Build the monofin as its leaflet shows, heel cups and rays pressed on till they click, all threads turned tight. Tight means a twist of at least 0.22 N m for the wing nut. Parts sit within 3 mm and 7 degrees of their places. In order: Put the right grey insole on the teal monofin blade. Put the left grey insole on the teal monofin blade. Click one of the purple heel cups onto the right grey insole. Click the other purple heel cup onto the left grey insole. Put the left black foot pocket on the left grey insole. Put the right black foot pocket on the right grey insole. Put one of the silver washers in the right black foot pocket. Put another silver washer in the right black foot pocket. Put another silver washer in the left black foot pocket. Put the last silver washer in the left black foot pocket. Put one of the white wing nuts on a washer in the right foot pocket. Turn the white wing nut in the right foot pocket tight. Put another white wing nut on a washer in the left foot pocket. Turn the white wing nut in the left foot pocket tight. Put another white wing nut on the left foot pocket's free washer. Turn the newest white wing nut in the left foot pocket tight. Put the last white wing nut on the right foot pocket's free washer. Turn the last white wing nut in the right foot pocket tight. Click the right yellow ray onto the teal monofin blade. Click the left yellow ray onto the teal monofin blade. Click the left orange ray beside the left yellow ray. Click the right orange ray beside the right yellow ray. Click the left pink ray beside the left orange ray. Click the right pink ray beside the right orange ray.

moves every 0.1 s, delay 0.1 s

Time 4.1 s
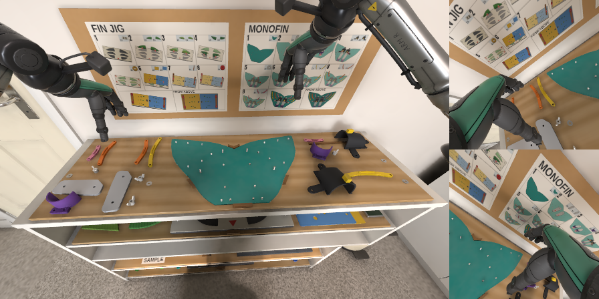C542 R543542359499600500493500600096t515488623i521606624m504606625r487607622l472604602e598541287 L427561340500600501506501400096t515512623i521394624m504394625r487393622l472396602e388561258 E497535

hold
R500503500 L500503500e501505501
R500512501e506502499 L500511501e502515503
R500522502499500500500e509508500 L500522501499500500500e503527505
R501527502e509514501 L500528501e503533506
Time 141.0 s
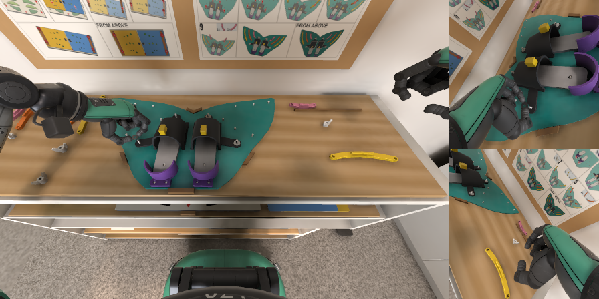C555 R586551309499600500447499585014t517526607i517568608m507543574r490540566l479539559e628527213 L440586317499600500430499429005t517468607i518440609m506456564r490458557l478459552e390577236 E500543

L501501500501500500500
L501503500
L501504500501500500500e504505496
Re500503501 L500505500e504505496
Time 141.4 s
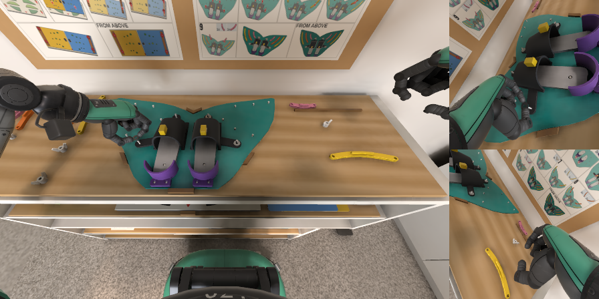C555 R586551309499600500447499585014t517526607i517568608m507543574r490540566l479539559e628527213 L441586317499600500430500429005t517468607i518440609m506456564r490458557l478459552e391578235 E500543

L500506500e502504496
L500507499
L500506499
L500505500
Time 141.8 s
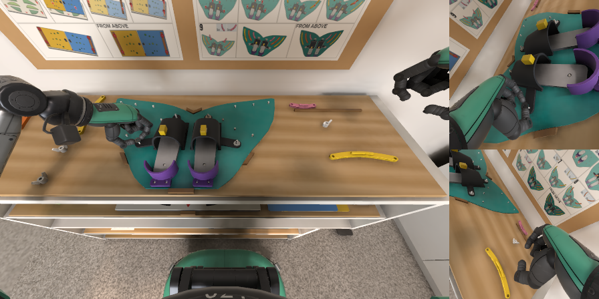C555 R586551309499600500447499585014t517526607i517568608m507543574r490540566l479539559e628528213 L441589317499600501430500429005t517468607i518440609m506456564r490458557l478459552e392579233 E500543

L500505500
L500506500
L500506500
L500506500
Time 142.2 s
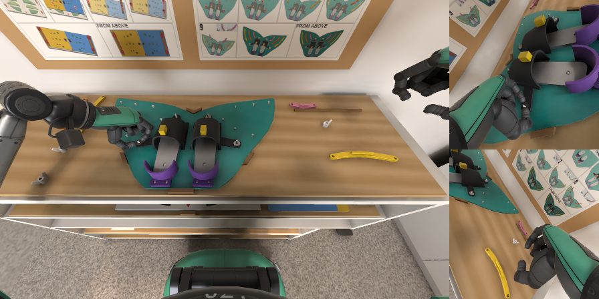C555 R586551309499600500447499585014t517526607i517568608m507543574r490540566l479539559e628528214 L441591317499600501430500429005t517468607i518440609m506456564r490458557l478459552e392580233 E500543

L500500500
hold
hold
hold
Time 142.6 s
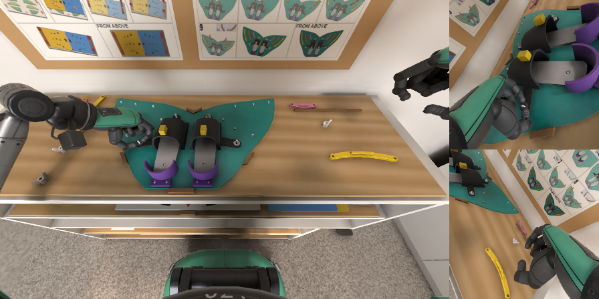C555 R586551309499600500447499585014t517526607i517568608m507543574r490540566l479539559e628528214 L441592317500600501430500429005t517468607i518441608m506456564r490458557l478459552e392580233 E500543

hold
hold
Lt501496498i500504498
Lt500499499i500502499
Lt500501500i500499500
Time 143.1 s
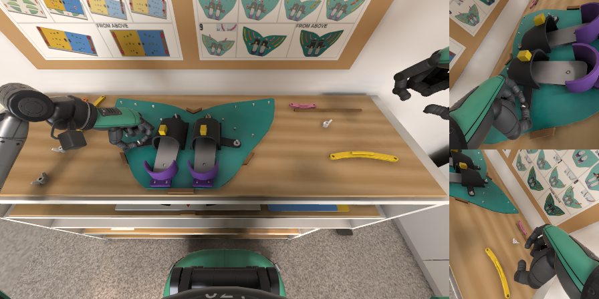C555 R586551309499600500447499585014t517526607i517568608m507543574r490540566l479539559e628528214 L441592317499600501430500429005t517468607i518441608m506456564r490458557l478459552e392580233 E500543

hold
Lt500502500i500498500
Lt500503500i500497500
Lt499506500i499493500m500500501r500500501l500500501
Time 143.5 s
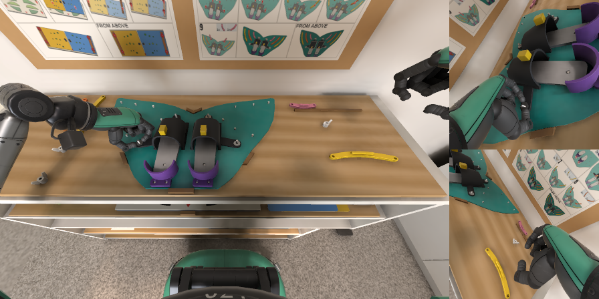C555 R586551309499600500447499585014t517526607i517568608m507543574r490540566l479539559e628528214 L441592317499600501430500429008t517470607i518439608m506456564r490458557l478459552e392580233 E500543

Lt500504500i499491500m500501505r500500503l500501504
Li499493500m500501507r500501503l500501503
Lm500501507l500500503
L500499500t500499499m500500505r500502504l501502503
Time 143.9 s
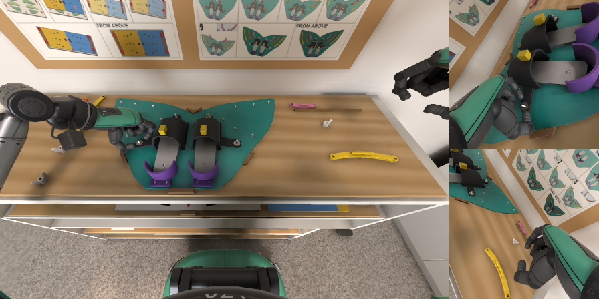C555 R586551309499600500447499585014t517526607i517568608m507543574r490540566l479539559e628528214 L441592317499600501430500429015t517474607i517431608m506457571r490459560l478460556e392580233 E500543

L500492500m500500503
L499485500i500501500l501501503
L490479500500498500500i500502500m500500501r500500502
L479479500500497500500t500501500i500501500
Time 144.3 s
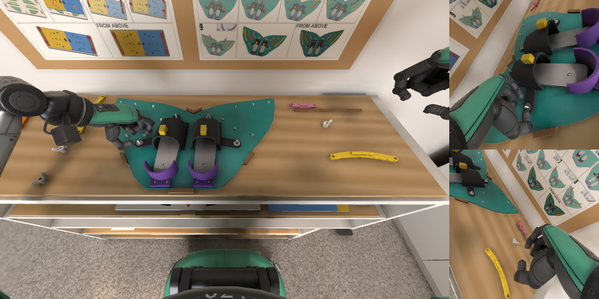C555 R586551309499600500447499585014t517526607i517568608m507543574r490540566l479539559e628528213 L439587317499600501430500428014t517473606i517431608m506457574r491461564l479461559e391578234 E500543

L464484500500494500500r500500502
L453490500500491500500r499499501
L446495500500489500500
L445498501500489500500
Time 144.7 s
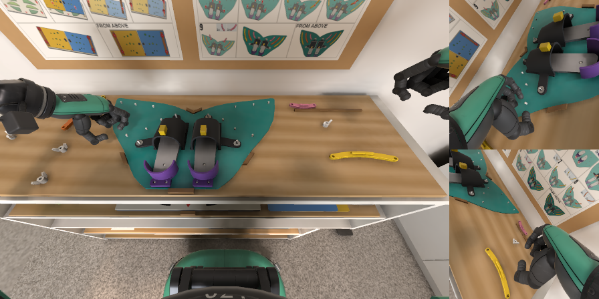C555 R586551309498600500447499585014t517526607i517568608m507543574r490540566l479539559e628528214 L422582317500600501439501421015t517474606i517432608m506457574r490460566l479461560e388576229 E500543

L445500501500489500500
L445500501499489500500e500500492
L445500500499489501500
L445500500500489501500
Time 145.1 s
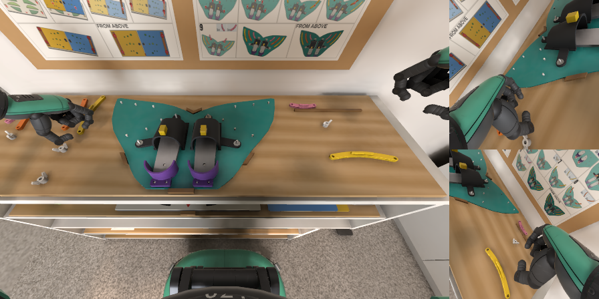C555 R586551309498600500447499585014t517526607i517568608m507543574r490540566l479539559e628528213 L400582317500600501452501412015t517474606i517432608m506457574r490460566l479461560e388576225 E500543

L445500501500490501500
L445500501500490501500
L445499501500489501500
L445499501500489501500
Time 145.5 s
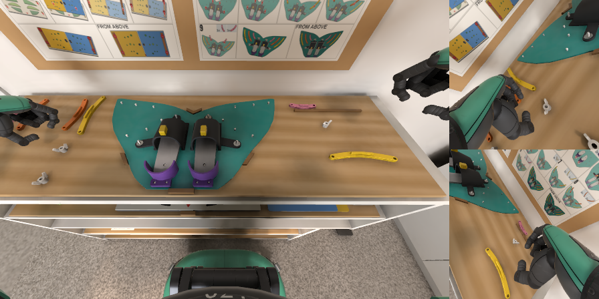C555 R586551309498600500447499585014t517526607i517568608m507543574r490540566l479539559e628528213 L377582317500600501465501406015t517474606i517432608m506457574r490460566l479461560e386573225 E500543

L445499501500489501500
L446499500500489501500
L446500500500489500500
L445499501500489501500
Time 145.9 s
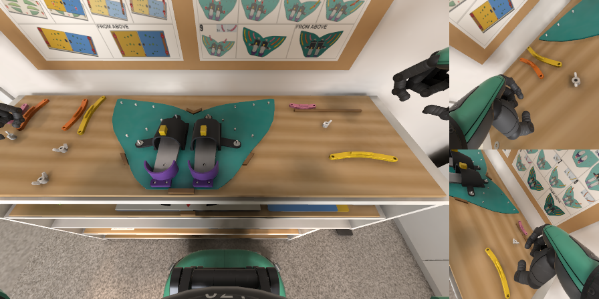C555 R586551309498600500447499585014t517526607i517568608m507543574r490540566l479539559e628528214 L355582318500600501480501402015t517474606i517432608m506457574r490460566l479461560e382568227 E500543

L445500501500489501500
L446501501500489501500
L450507501500490501500
L455512501500491501500
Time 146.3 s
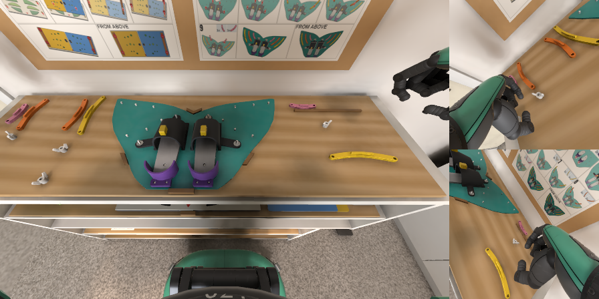C555 R586551309499600500447499585014t517526607i517568608m507543574r490540566l479539559e628528214 L333583318501600500495500400015t517474606i517432608m506457574r490460566l479461560e379560232 E500543

L468517500500493501500
L481519500
L492514501
hold
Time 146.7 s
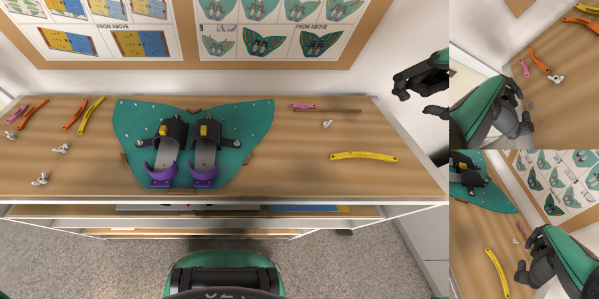C555 R586551309499600500447499585014t517526607i517568608m507543574r490540566l479539559e628528214 L324590318500600500501500400015t517474606i517432608m506457574r490460566l479461560e378558235 E500543

L500500500
hold
hold
hold
L501502501
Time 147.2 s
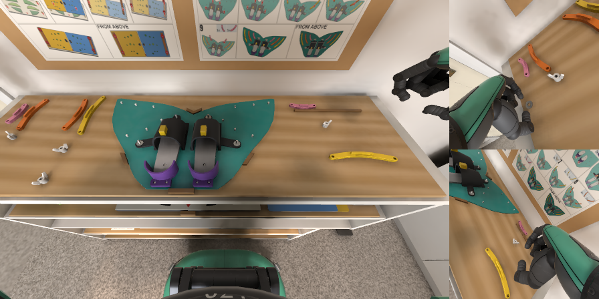C555 R586551309499600500447499585014t517526607i517568608m507543574r490540566l479539559e628528214 L324590318500600500501500400015t517474606i517432608m506457574r490460566l479461560e378558235 E500543

L502504502
L503505502
L502505502
L501505501
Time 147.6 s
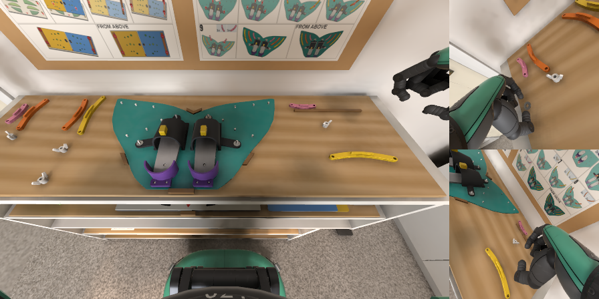C555 R586551309499600500447499585014t517526607i517568608m507543574r490540566l479539559e628528214 L325592319500600500501500400015t517474606i517432608m506457574r490460566l479461560e379559235 E500543

L500505500
L500506499
L500506499
L500505500501500500500
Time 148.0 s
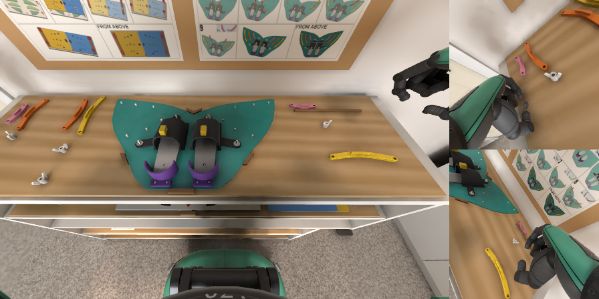C555 R586551309499600500447499585014t517526607i517568608m507543574r490540566l479539559e628528214 L325594318500600500501500400015t517474606i517432608m506457574r490460566l479461560e379560235 E500543

hold
hold
Lt501499500i500501500
Lt501495500i501504500
hold
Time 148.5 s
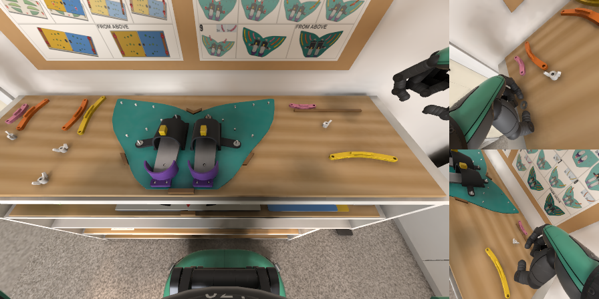C555 R586551309499600500447499585014t517526607i517568608m507543574r490540566l479539559e628528214 L325595319500600501501501400013t517473606i517433607m506457574r490460566l479461560e379560235 E500543

Li500504500
Li500504500
Lt500498500i500504501
Lt500498500i500504501
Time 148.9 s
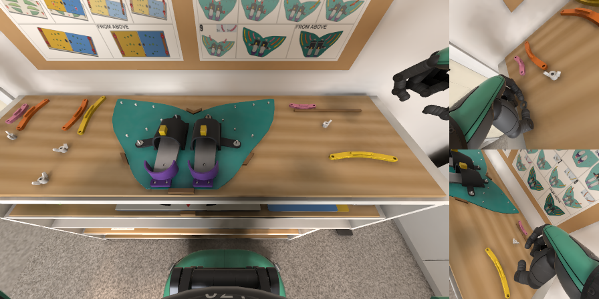C555 R586551309499600500447499585014t517526607i517568608m507543574r490540566l479539559e628528214 L325595319500600501501501400007t518470606i518437607m506457574r490460566l479461560e379560235 E500543

L500502500t500497500i501504500
Lt500497500i501505500
L500502499t500497500i501505500
L500501499t500500499i500502499
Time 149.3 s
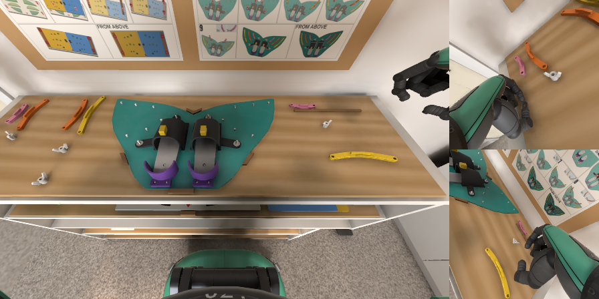C555 R586551309499600500447499585014t517526607i517568608m507543574r490540566l479539559e628528214 L324594319500600502501502400004t517468607i518439608m506457574r490460566l479461560e379560235 E500543

Lt500498498i500504498m500500498r500500498l500500498
Lt501497498m500500497r500500497
Lt501496498m500500497l501500497
Lm500500497r500500497
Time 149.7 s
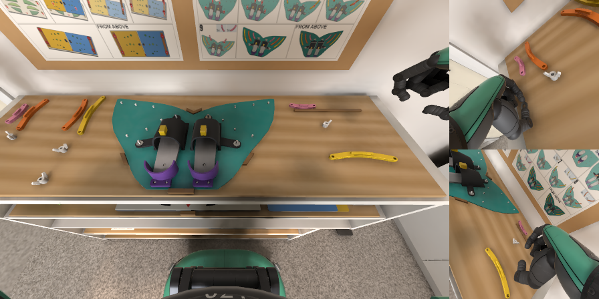C555 R586551309499600500447499585014t517526607i517568608m507543574r490540566l479539559e628528214 L325594319500600501501501400005t517468606i518440608m506457571r490460563l479461557e379560235 E500543

Li501504498m500500497r500500497l501499498
Lm500500497l500500498
Lm500500497r500500497l500500498
L500497500m500500497r500499497l500500498
L500491500
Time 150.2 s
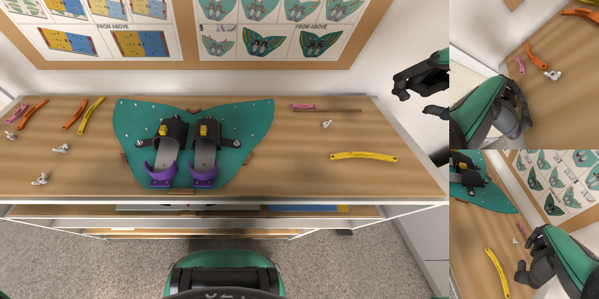C555 R586551309499600500447499585014t517526607i517568608m507543574r490540566l479539559e628528214 L325594319500600501501501400005t518468606i518439608m506457567r490460560l479460555e379560235 E500543

L504481501500501500500
L511472502500502500500m500499498r500499499l500499499
L525471504500507500500t500498499i500503499m500499500r500499500
L540477506500513500500r500499501l501500500
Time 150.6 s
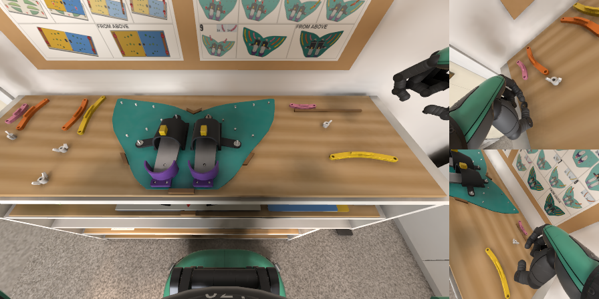C555 R586551309499600500447499585014t517526607i517568608m507543574r490540566l479539559e628528214 L328586319500600501499501400005t518468606i518439608m506456565r490459558l478460553e378559234 E500543

L550488508500517500500i500502500m500500502r500500502l501500501
L553495509499518500500t500499500m500500502
L550499508499517499500t500498501i500502501m500501509r500501507l500501506
L531500505500511499500t500496501i501504501
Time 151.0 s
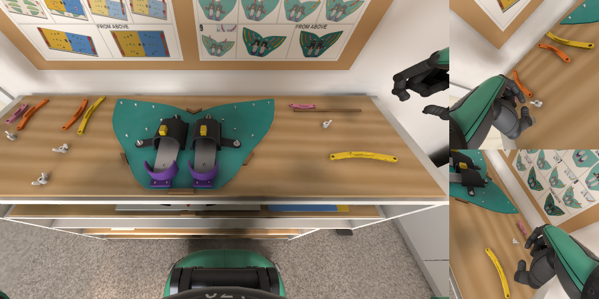C555 R586551309499600500447499585014t517526607i517568608m507543574r490540566l479539559e628528214 L347582322499600501476500403001t518465605i519443607m506456567r490459560l479459554e380563233 E500543

Ll500501505
Lt500497500i501505500
Lt500498500
L499500499500498500500t500505500i499492500
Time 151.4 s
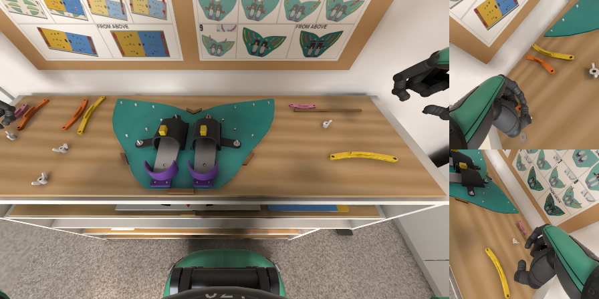C555 R586551309499600500447499585014t517526607i517568608m507543574r490540566l479539559e628528214 L352582323500600501470501405000t518462606i520447608m506457575r490459566l479461560e380563233 E500543

L498499498500495500500t499511501i498486500
L496499497500490500500t499513501i497485500
L494499496500486500500i498491500
L492500495500483500500t500504499
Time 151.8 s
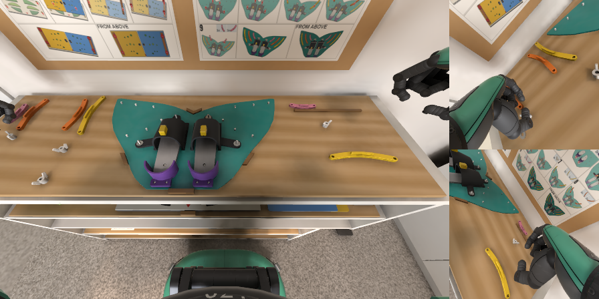C555 R586551309499600500447499585014t517526607i517568608m507543574r490540566l479539559e628528214 L351581322500600501479501402012t517472607i517434608m506457575r490459566l479461560e381565231 E500543

L492500495500482500500
L492500495500482500500
L492500495500482501500
L492500495500482500500
